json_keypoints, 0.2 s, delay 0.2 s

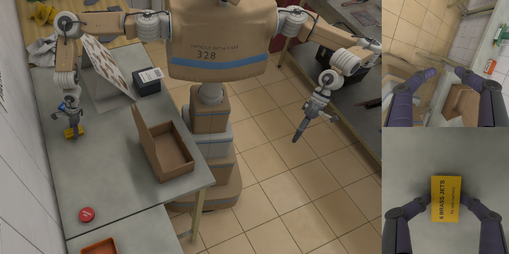R 152 -647 17, 7 -20 -98, -94 -34 0, 41, tips 0 -29 146, 0 29 146. L 428 233 258, 42 -40 -82, 59 -57 58, 30, tips 0 23 146, 0 -23 146. Base. Camera 1036 -273 1189, -59 11 -80, 12 99 5
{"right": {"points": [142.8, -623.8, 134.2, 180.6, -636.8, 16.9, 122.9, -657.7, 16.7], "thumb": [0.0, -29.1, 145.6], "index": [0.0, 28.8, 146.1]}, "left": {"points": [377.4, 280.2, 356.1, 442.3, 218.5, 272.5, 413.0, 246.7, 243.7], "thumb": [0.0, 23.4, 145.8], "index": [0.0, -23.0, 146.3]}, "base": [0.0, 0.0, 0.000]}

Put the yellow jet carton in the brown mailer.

{"right": {"points": [142.5, -624.4, 149.4, 173.2, -640.0, 32.1, 129.7, -655.7, 32.0], "thumb": [0.0, -20.3, 143.7], "index": [0.0, 15.8, 143.3]}, "left": {"points": [377.4, 280.5, 355.9, 442.6, 218.4, 272.7, 412.8, 247.1, 243.4], "thumb": [0.0, 24.1, 146.2], "index": [0.0, -23.4, 146.4]}, "base": [-0.1, 0.0, 0.000]}
